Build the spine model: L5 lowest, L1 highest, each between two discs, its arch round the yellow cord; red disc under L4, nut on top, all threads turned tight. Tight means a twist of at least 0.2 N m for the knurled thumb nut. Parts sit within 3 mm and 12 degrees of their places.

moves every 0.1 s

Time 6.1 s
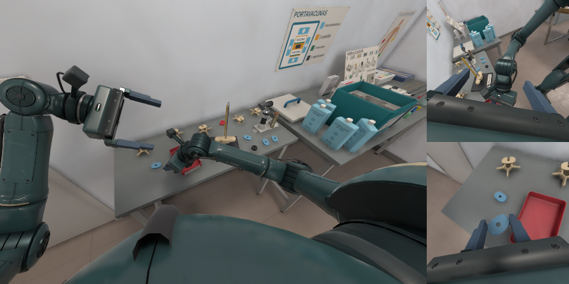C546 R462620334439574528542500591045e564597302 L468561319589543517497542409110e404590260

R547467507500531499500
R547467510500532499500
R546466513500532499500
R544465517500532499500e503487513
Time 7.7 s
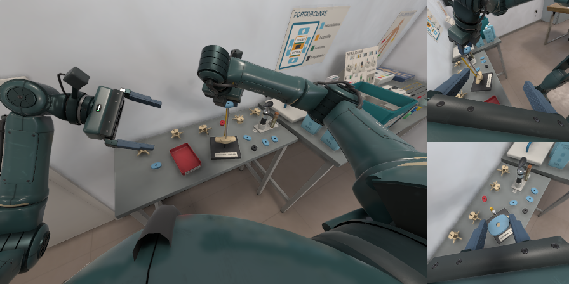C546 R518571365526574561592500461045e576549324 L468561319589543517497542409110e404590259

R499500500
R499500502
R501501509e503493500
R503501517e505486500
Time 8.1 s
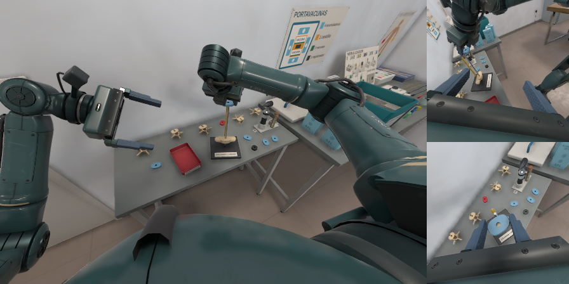C546 R518571367526574562592499462045e576548324 L468561319589543517497542409110e404590260

R504500520e504484500
R504501518e503486500
R502502511e502490500
R500503504e503495499
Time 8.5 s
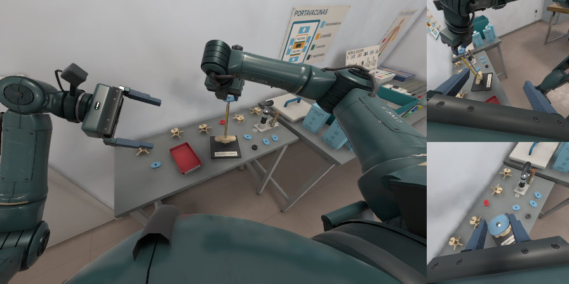C546 R520571374526574561592499461045e578542324 L468560319589543517497542409110e404590260

R500504500e501496500
R500506499e501496500
R500506500500501500500
R500504500
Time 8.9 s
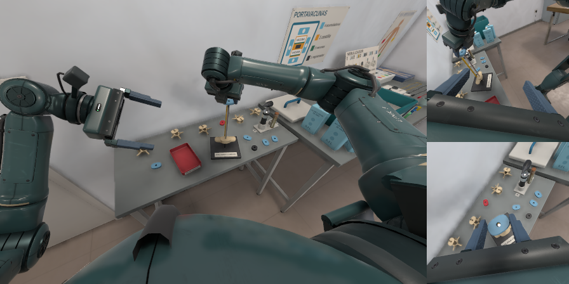C546 R520574374527574561592500461045e578541324 L468561319589543517497542409110e404590260

R500503500
hold
hold
R500512500
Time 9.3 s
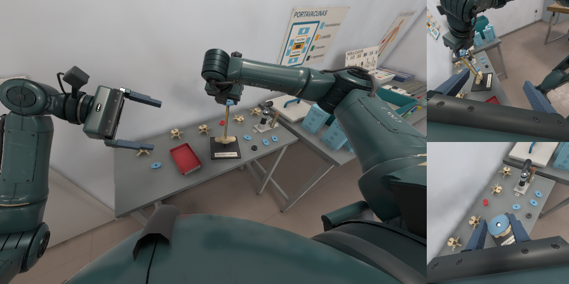C546 R520575374526574561592500461045e578542324 L468561319589543517497542409110e404590260

R500525500
R500533500
R499534500
R499536500
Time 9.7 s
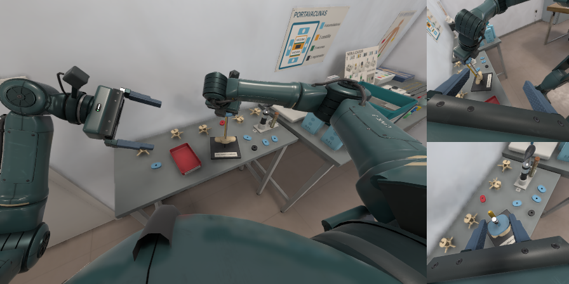C546 R520589374527574561592499461045e578548324 L468561319589543517497542409110e404590260

R499537500
R499536500
R499536500
R499536500
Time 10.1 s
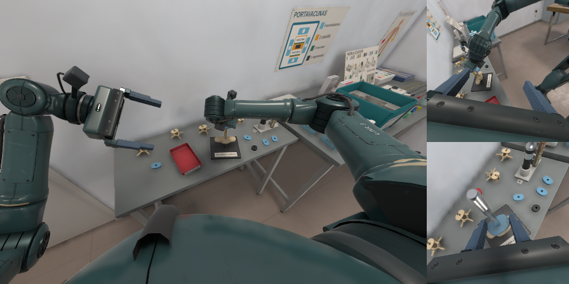C546 R520605374527574561592499461045e578555323 L468561319589543517497542409110e404590260

R499535500500500501500
R499533500e497512498
R500531500e495510499
R499523500
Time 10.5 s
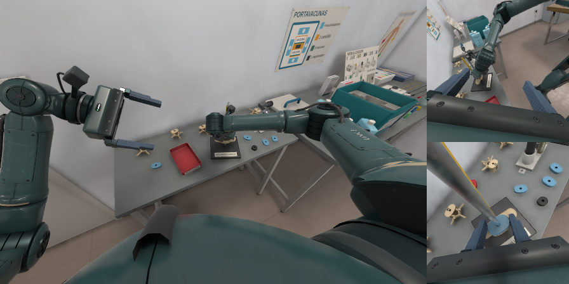C546 R520619374526575561592500461045e577561322 L468561319589543517497542409110e404590260

R500514500
R499506500
hold
hold
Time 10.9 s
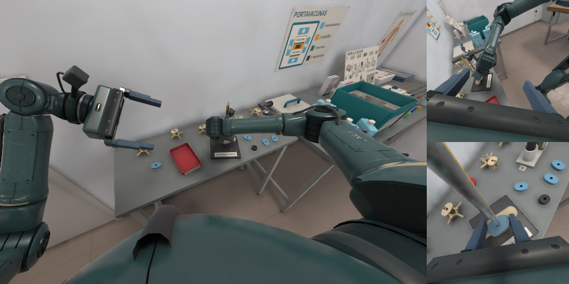C546 R520621374526574562592500461045e576563322 L468561319589543517497542409110e404590260

R500502500500500500521
hold
hold
R501500501
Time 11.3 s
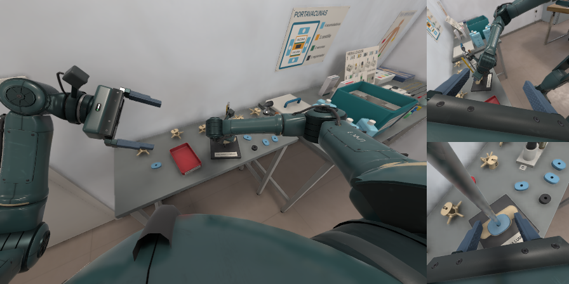C546 R520622374526574562592500461066e576563321 L468561319589543517497542409110e404590260

hold
hold
hold
hold
R496496489
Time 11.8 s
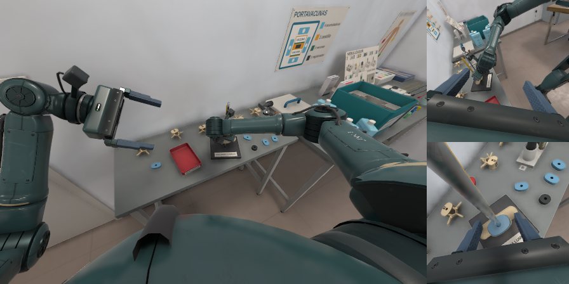C546 R520622373526574562592500461066e576563321 L468561319589543517497542409110e404590260

R492491478500499500500
R494484472498494500500
R500477472497487501500
R508472475495478502500
